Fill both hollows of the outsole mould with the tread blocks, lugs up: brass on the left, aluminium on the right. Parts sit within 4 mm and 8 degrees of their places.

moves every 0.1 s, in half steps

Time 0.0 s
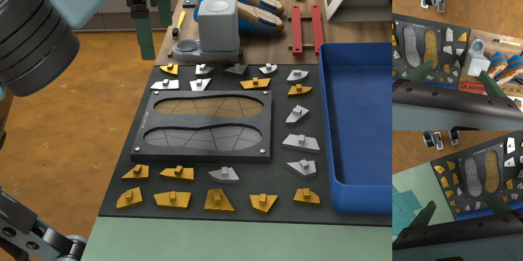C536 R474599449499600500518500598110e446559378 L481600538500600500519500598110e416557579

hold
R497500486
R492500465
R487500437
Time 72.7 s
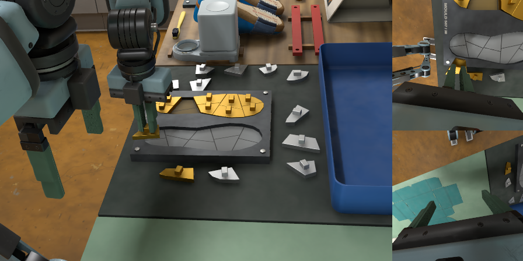C536 R454599373500600500523500597110e415567310 L462653464500600499596500472011e457587540

L541498596500490500500e431516578
L541500596500490500500e432518567
L541506596502488499500e435520558
L541510598502488499500e435520551
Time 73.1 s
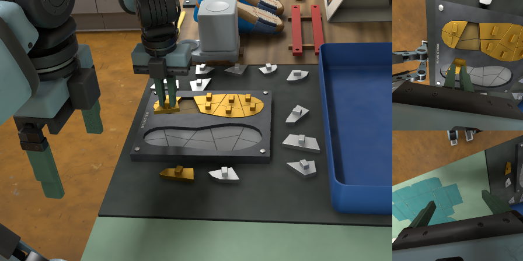C536 R454599373500600500523500597110e415567310 L471653485499600499598500480011e442591556

L536510587500490500500e446518539
L529508568500494500500e460512526
L518516542502496499500
L508528518
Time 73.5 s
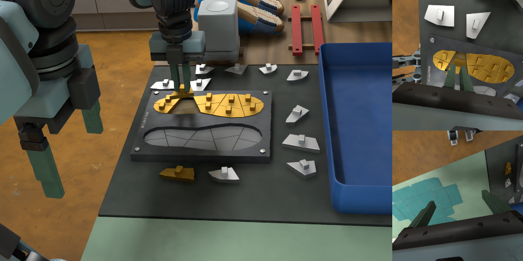C536 R454599373500600500523500597110e415567310 L477656500499600499599500485011e432594562

L501528504
L500514500
L499502498
hold
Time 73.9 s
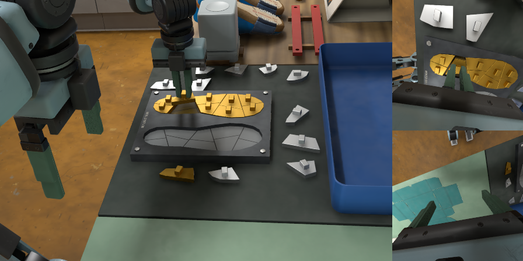C536 R454599373500600500523500597110e415567310 L478660500500600500599500486011e433595562

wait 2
L500500500
L500502500
L500506500
L500510500
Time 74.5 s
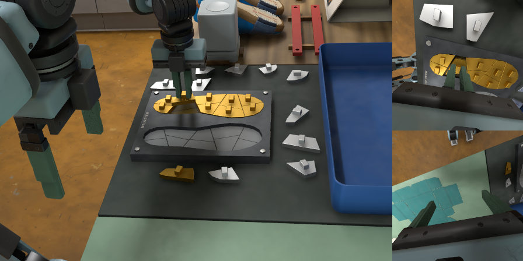C536 R454599373500600500523500597110e415567310 L478660500500600500599500486011e433595562

L500510500
L501510502
L499510504
L497508503
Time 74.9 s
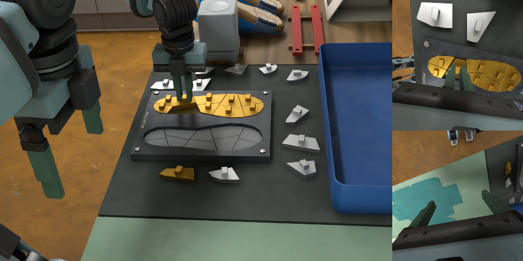C536 R454599373499600500523500597110e415567310 L478663500500600500599500486011e433596562

L498506501
L500504500
hold
hold
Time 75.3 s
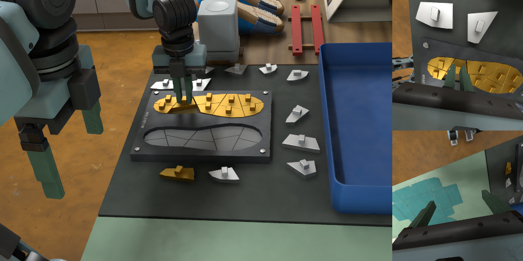C536 R454599373499600500523500597110e415567310 L477664500500600500599500486011e433596562

hold
L500500500500500500512
hold
hold
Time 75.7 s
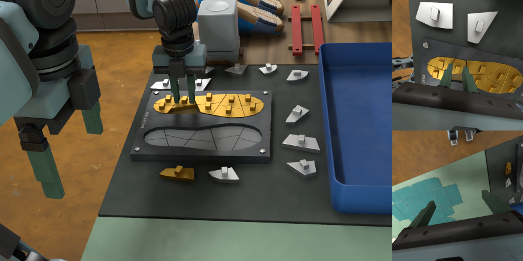C536 R454599373500600500523500597110e415567310 L477664500500600500599500486023e433596562

hold
L500486500
L500462500
L498456488
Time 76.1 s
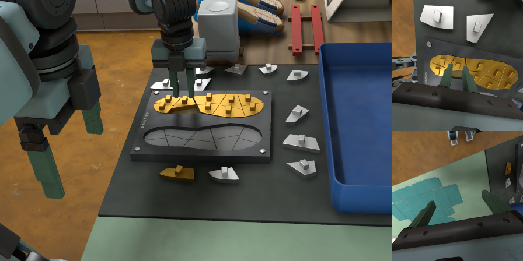C536 R454599373499600500523500597110e415567310 L478659500500600500599500486023e432595562

L499472465500504500500
L497488435500508500500e549484471
L498492412500510500500e566478452
L498494399500510500500e575478439
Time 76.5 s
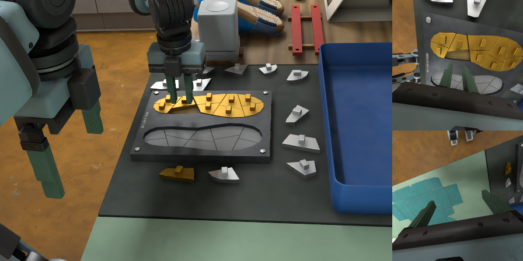C536 R454599373500600500523500597110e415567310 L477655485500600500598500480023e441592556

L495500398500512500500e576482430
L495506398500512500500e573488427
L497510398498512501500e568490418
L497516396498512501500
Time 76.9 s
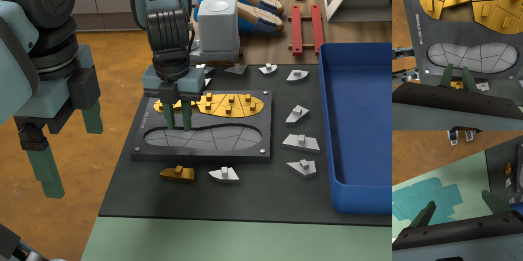C536 R454599373500600500523500597110e415567310 L476657463499600500596501471023e458589540

L495520398500512500500
L495522409499510498500
L497522427499508498500
L499516454
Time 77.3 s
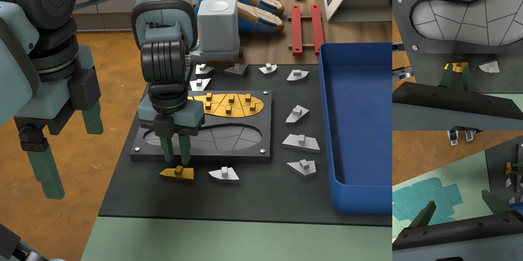C536 R454599373499600500523500597110e415567310 L475662445500600500593500464023e468591521

L500506481498502501500
hold
hold
L500500500
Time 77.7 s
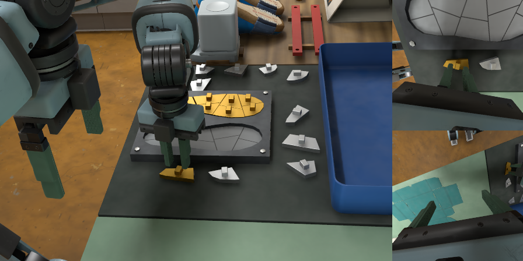C536 R454599373500600500523500597110e415567310 L475662444500600499593500464023e469591519

L500506500e501496496
L500518500
L500522500500502500500
L501520502
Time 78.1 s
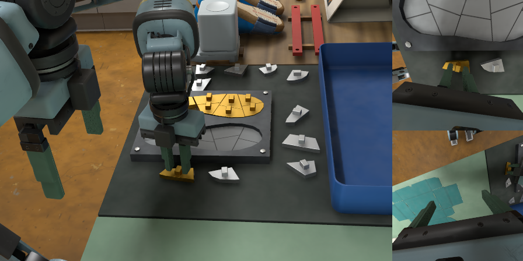C536 R454599373499600500523500597110e415567310 L475666444499600500593500463023e469592519

L502512499
L500506500
hold
hold
hold
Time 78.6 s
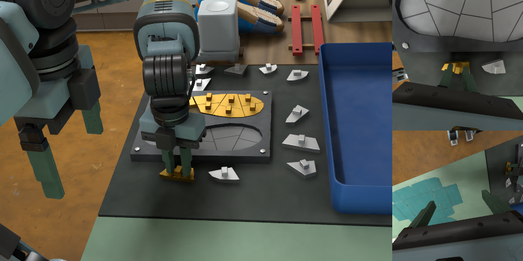C536 R454599373500600500523500597110e415567310 L475667444500600500593500463023e469593519

L500500500500500500477
hold
hold
hold
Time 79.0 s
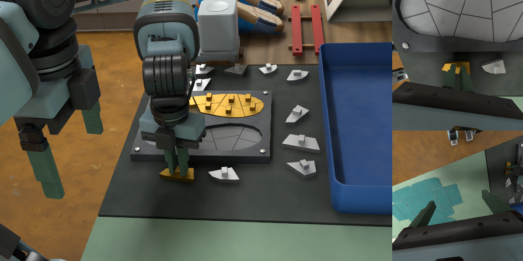C536 R454599373500600500523500597110e415567310 L475667444500600500593500463011e469593519

L500484500
L500456500
L500438513500498500500
L502438537500494500500
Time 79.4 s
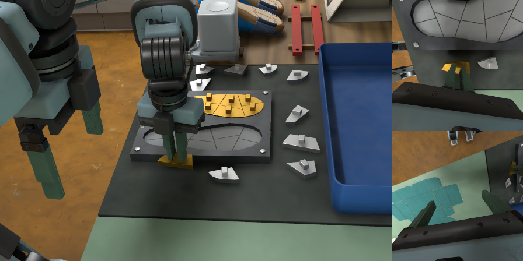C536 R454599373499600500523500597110e415567310 L475657446500600500593500464011e468590521

L503452566500490500500e467476566
L506474593500488500500e450488584
L507490608500486500500e440502598
L504498613501486502500e434512592
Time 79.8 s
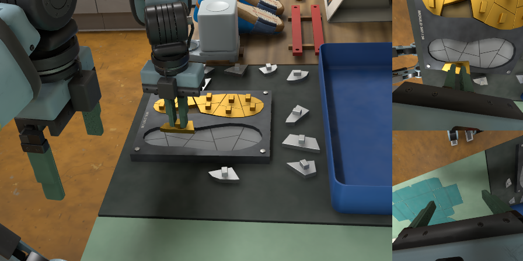C536 R454599373500600500523500597110e415567310 L476652466500600499596500474011e458588538

L505500610500486500500
L503510611502484499500
L505510597502486499500
L505510578500490500500
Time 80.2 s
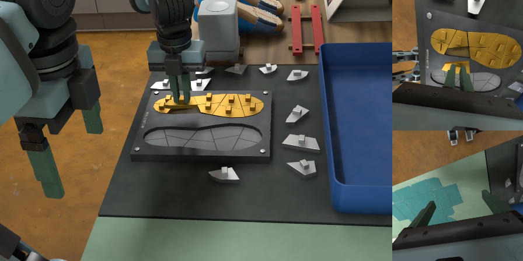C536 R454599373500600500523500597110e415567310 L477654488500600499599500484011e442592555

L503518552500494500500
L501530523
L501528504
L501514497
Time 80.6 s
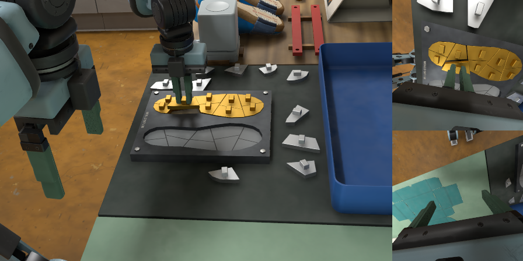C536 R454599373499600500523500597110e415567310 L478659493500600499599500485011e438594559

hold
hold
hold
L500500500
L500504500
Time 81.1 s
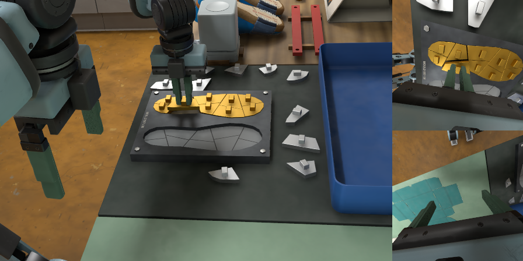C536 R454599373500600500523500597110e415567310 L478660493500600499599500485011e438595559

L500508500
L500510500
L500510500
L499508498
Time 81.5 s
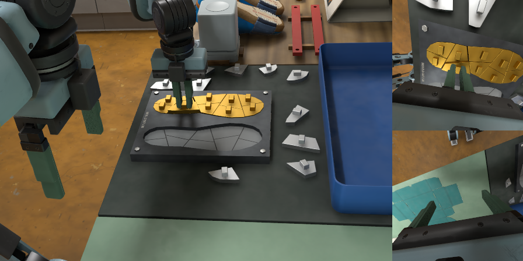C536 R454599373500600500523500597110e415567310 L478662493500600499599500485011e438595559

L497508499
L498508501e503494497
L498506501
hold
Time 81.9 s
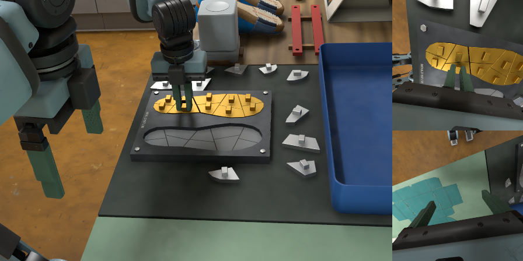C536 R454599373500600500523500597110e415567310 L477664493500600499599500485011e438595559

hold
hold
L502500499500500500512
hold
L500500500
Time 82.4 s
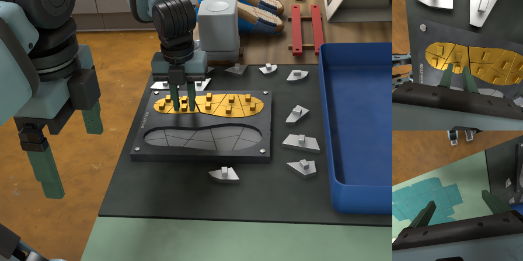C536 R454599373499600500523500597110e415567310 L478664493500600499599500485023e438595558

hold
L500494500
L500472500
L503456503500498500500
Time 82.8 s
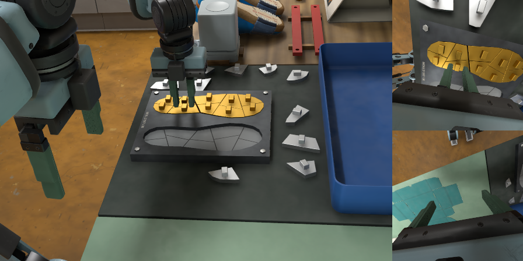C536 R454599373499600500523500597110e415567310 L478660493500600499599500485023e438594559

L518466517
L538484532500496500500
L558492548500494500500
L570494559501492502500
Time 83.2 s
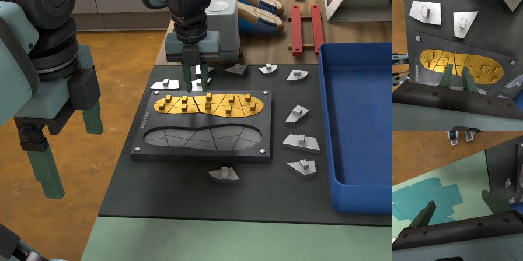C536 R454599373500600500523500597110e415567310 L487656501500600499599500489023e437593560

L576496563500490500500
L579498564502492499500
L577502565502492499500e520494489
L576508563500492500500e524492484
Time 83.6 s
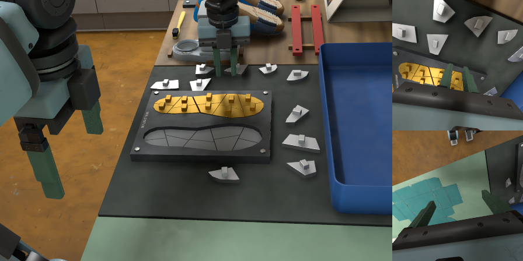C536 R454599373500600500523500597110e415567310 L504656515499600499600501496023e440593558

L576512563501492497500
L576514563501492497500
L578518562502490499500
L575520559502492499500
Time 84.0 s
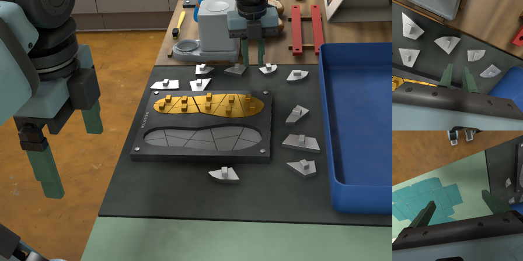C536 R454599373500600500523500597110e415567310 L521659528499600499600501502023e447594552

L561520549501494497500
L544516536499496498500
L523508518
L508504504502498499500
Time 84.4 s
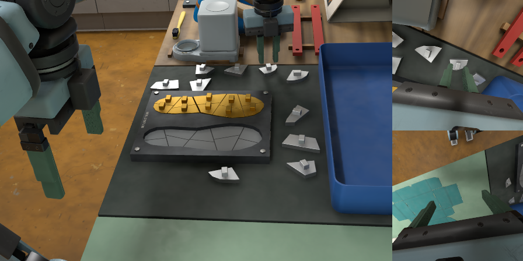C536 R454599373500600500523500597110e415567310 L529662535500600499600500505023e453596546

hold
hold
L500512500
L500522500
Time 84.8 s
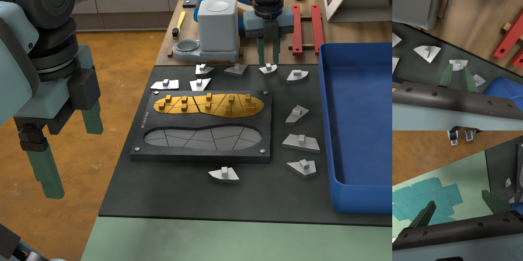C536 R454599373500600500523500597110e415567310 L529664535500600499600500506023e453596545

L500522500
L500516500
L500508500
hold
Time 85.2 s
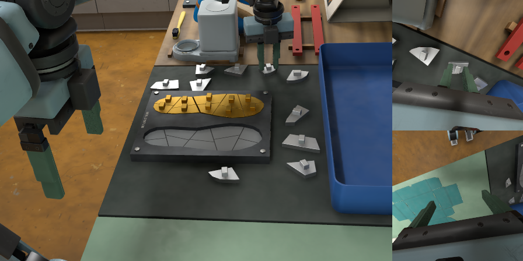C536 R454599373500600500523500597110e415567310 L529667535500600499600500506023e454598545

hold
L500500500500498500477
hold
L500500500500500500500
hold
